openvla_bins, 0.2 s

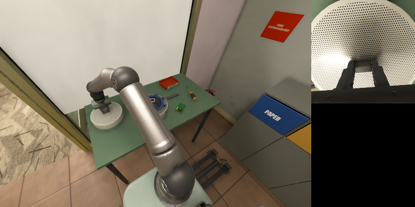R -363 58 836, 0 68 73, 87 -36 34, 29. Base. Camera 723, 0 -68 -73

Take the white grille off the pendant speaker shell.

129 133 132 128 128 128 117 128 128 128
